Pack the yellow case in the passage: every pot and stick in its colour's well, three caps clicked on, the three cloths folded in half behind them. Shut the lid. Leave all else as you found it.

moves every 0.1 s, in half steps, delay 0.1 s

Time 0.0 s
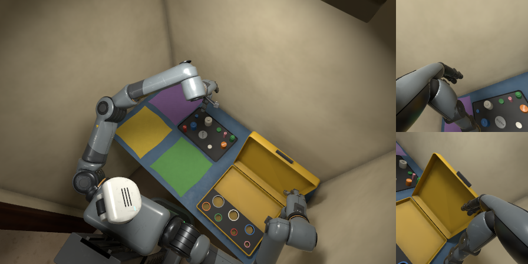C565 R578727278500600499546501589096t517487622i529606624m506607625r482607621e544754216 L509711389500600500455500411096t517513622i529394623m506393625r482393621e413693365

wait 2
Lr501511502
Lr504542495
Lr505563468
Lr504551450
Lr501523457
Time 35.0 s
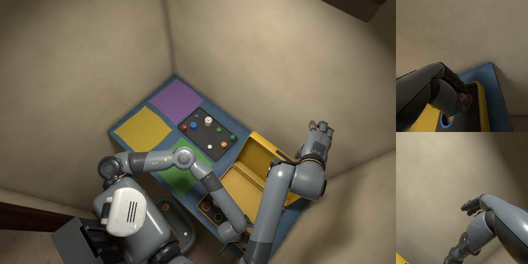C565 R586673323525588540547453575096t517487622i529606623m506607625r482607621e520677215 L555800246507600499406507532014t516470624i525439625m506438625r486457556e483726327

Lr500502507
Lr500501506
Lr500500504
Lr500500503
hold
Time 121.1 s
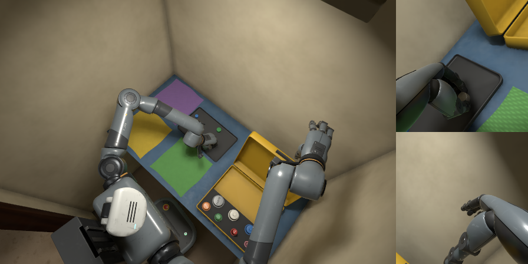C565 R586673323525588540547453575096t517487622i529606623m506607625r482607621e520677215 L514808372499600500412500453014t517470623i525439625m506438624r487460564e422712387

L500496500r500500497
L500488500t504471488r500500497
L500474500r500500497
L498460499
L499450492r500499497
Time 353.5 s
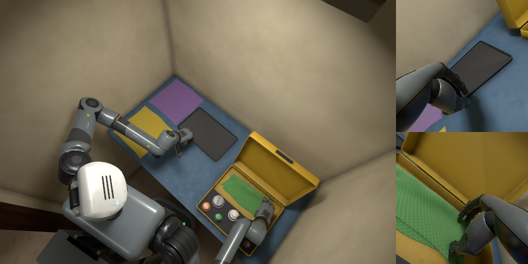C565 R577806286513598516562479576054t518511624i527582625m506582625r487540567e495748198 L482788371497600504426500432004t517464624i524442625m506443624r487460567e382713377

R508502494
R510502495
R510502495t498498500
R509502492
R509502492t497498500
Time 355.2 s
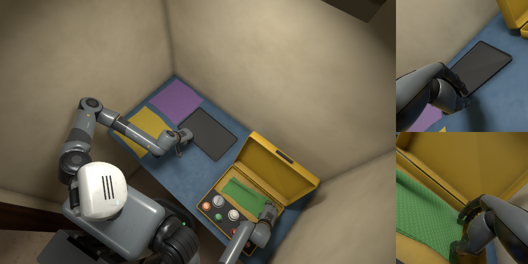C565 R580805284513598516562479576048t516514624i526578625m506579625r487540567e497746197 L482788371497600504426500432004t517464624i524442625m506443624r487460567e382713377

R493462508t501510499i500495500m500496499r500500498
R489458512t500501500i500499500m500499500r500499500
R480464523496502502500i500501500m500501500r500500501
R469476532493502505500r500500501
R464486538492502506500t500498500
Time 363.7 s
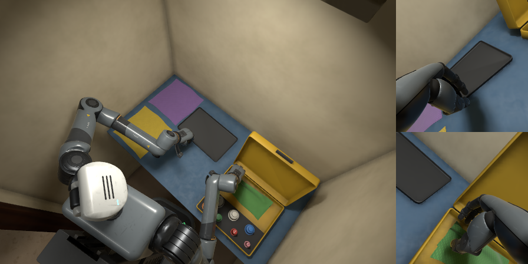C565 R538792326497600496562505578045t517516624i526577625m506578625r487540567e499763225 L482788371497600504426500432004t517464624i524442625m506443624r487460567e382713377

R469484518503494497500e502500504
R464488519504494498500
R464490519503494500500
R464494519501494498500
R466494521501494498500
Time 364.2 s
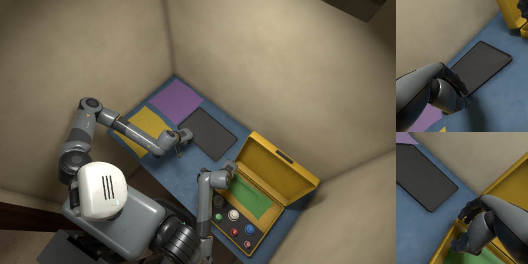C565 R530789330499600498559502581045t517516624i526577625m506577625r487540567e499763226 L482788371497600504426500432004t517464624i524442625m506443624r487460567e382713377

R466496521503494500500
R467498519503494500500
R469498518501494498500
R477498511501496498500
R485500508
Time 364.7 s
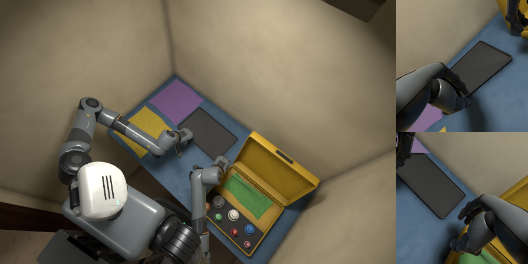C565 R521788336500600500554500584045t517516624i526577625m506577625r487540567e497764230 L482788371497600504426500432004t517464624i524442625m506443624r487460567e382713377

R492500503500498500500
hold
hold
hold
Le494514495
Le483546483
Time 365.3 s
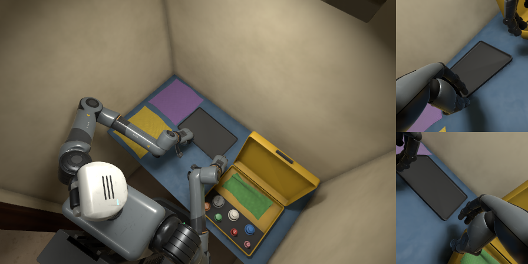C565 R520788336500600500553500585045t517516624i526577625m506577625r487540567e497764230 L482788371497600504426500432004t517464624i524442625m506443624r487460567e381714376

L500500500e475570470
Le476580460
Le480578456
Le484578449
L502500501e489580443
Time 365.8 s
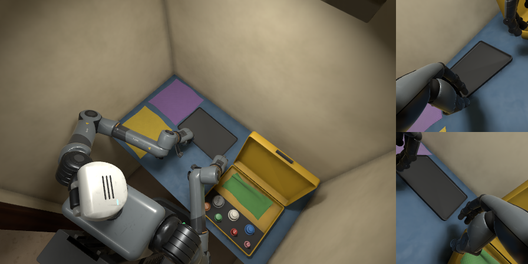C565 R520788336500600500553500585045t517516624i526577625m506577625r487540567e497764230 L482788371496600503426499432004t517464624i524442625m506443624r487460567e376730369

Le494578437
L500500500e500574433
Le505570427
L500500500e510566421
Le519562415
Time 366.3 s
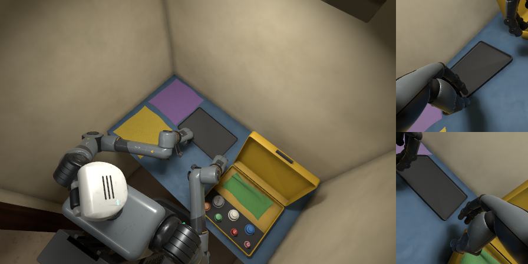C565 R520788336500600500553500585045t517516624i526577625m506577625r487540567e497764230 L482788371496600503426499433004t517464624i524442625m506443624r487460567e376753348

L499500502e519548426
L499500502503498500500e512524460
Le505506488
hold
hold
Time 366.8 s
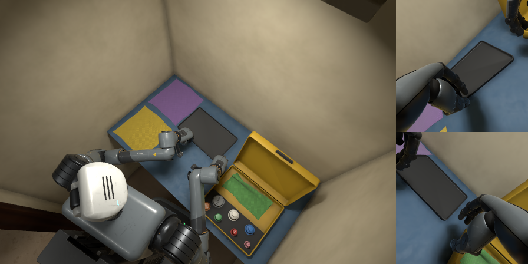C565 R520788336500600500553500585045t517516624i526577625m506577625r487540567e497764230 L482788371497600504427500432004t517464624i524442625m506443624r487460567e379759338

Rm500501500 Lt500501500m500499500
R495500503t500494500i501506500m500506500 L495500503t500507500i501494500m500494500
R488500508t500492500i501507500m500508500 L486500507t500512500i501488500m500488500
R478500513m500506500 L477500511t500516500i502484500m500484500
R469500518t500497500 L470502516t500517500i502483500m500483501
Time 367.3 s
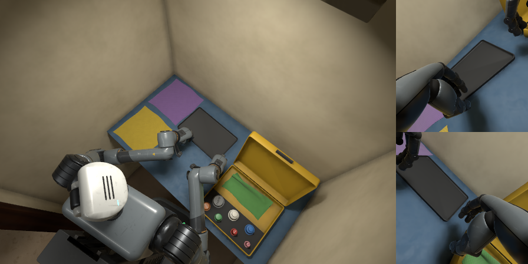C565 R519788337500600500553500585056t517510624i527583625m506584625r487540567e497765231 L481788372497600504427500432021t517472624i525434625m506434624r487460567e378759338

R459502522 L460502521t500517500i502484500m500484500
R451504526500498500500 L451502526502498501500
R445504529 L445504529
R443502532 L444504531500498503500m500498500
R443502532e496506531 L444504531
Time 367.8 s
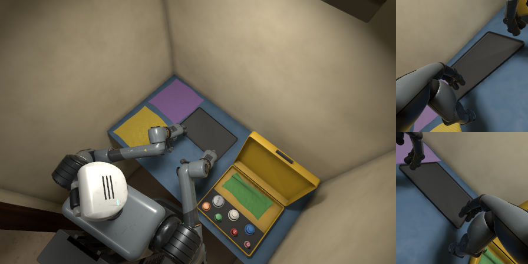C565 R505788345501600500553500585059t517509624i527584625m506585625r487540567e492767238 L467789379496600505427500431059t517491624i527415625m506415624r487460567e365756336

R443504532502498501500e519502533 L443502532502498501500
R444504531e513502533 L443502532
R441502531499498502500e511500539 L444502531502498501500
R440502532e514498544 L442504529
R441502534e521496545 L441504531
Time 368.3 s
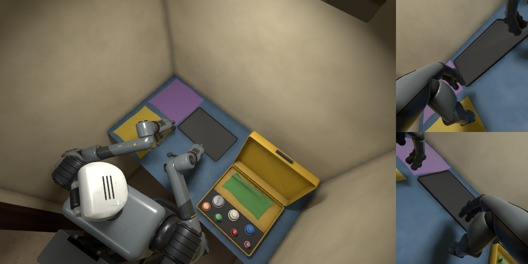C565 R491789353500600500552500586059t517509624i527584625m506585625r487540567e495767246 L453789387495600505428500430060t517492624i527415625m506415624r487460567e355753335

R441504531502498501500e526494549 L443504532502498501500
R441502531e526492552 L444502531
R444502531e516490554 L442504529
R443502532499498502500e514486560 L441504531502498501500
R440502532e517484563 L441504531
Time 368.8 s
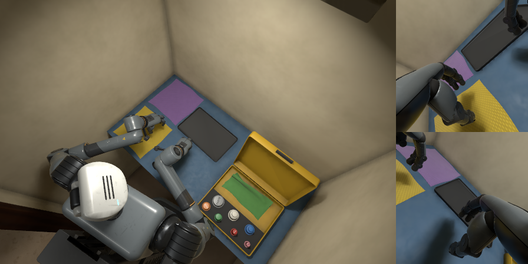C565 R474790362500600500551500586059t517509624i527584625m506585625r487540567e501765263 L436790396494600506429500429060t517492624i527415625m506415624r487460567e342745332

R443502532e504486556 L444502531500498503500
R444504531500498500500e482490548 L444504531500498503500
R442504529 L444504531502498501500
R440504529502498501500 L441506531502498501500
R440506529 L442508529
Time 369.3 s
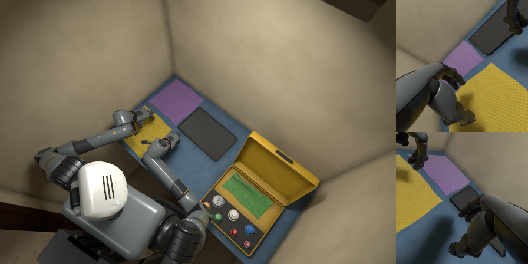C565 R458791370500600500550500587059t517509624i527584625m506585625r487540567e496762276 L420791404492599507431500428060t517492624i527415625m506415624r487460567e335737330

R441510528 L444510528500498500500
R442514526e477484541 L442514526
R445516523e493476550 L444516525
R449516519e499472552 L450518523
R457516516e499474544 L459518517
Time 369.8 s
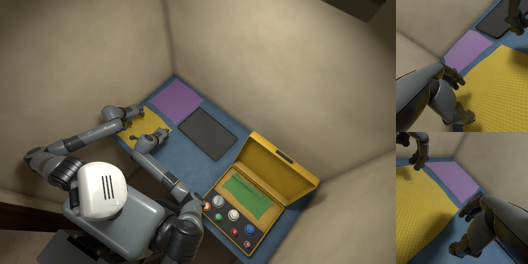C565 R444795377500600500549500587059t517509624i527584625m506585625r487540567e491758285 L406795411493599507431500427060t517492624i527415625m506415624r487460567e330732328

R465514512e497476537 L466514515
R474508509e498482527 L475510510
R483504507e500488518 L485506505
R493502502 L493502502
hold
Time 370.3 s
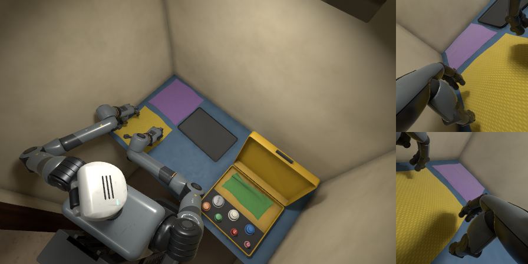C565 R437797379500600501549499587059t517509624i527584625m506585625r487540567e490753294 L399798414493599507431500427060t517492624i527415625m506415624r487460567e328729328

L500500500
hold
R500500500
hold
L501500498
L500498497
hold
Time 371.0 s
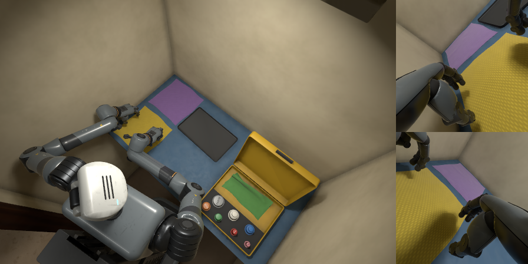C565 R437797379500600501549500587059t517509624i527584625m506585625r487540567e490753294 L399798414492599507431500427060t517492624i527415625m506415624r487460567e328729328

hold
hold
R499502502e503494505 L500504500
R497506503e506490511 L499506502502500501500
R498512506e504490514 L496510505
R495516506e501490514 L493514508502500501500
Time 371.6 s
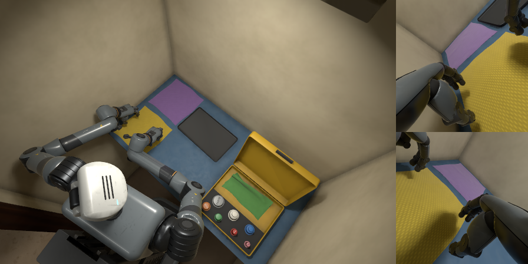C565 R436798380500600501549499587059t517509624i527584625m506585625r487540567e491752295 L399798414492599507431500427060t517492624i527415625m506415624r487460567e328730327

R493516508e498490514 L495518509503500503500
R493518508e497490513 L495520509
R492520506e497490513 L493522508502500501500
R493520505e498490511 L493520505502500501500
R497520503e499492510 L497520503
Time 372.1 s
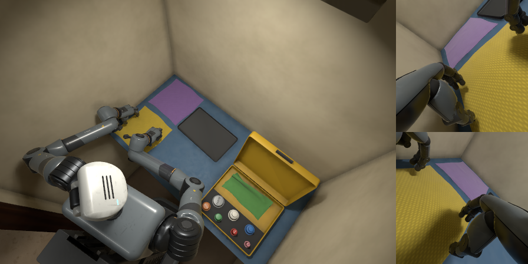C565 R434804382500600501549499587059t517509624i527584625m506585625r487540567e490748300 L397804416490599509431500427060t517492624i527415625m506415624r487460567e330733328

R500518503e501492508 L499518502
R500516500e503492508 L499514502
R500510500e503492508 L500510500
Re503496505
hold
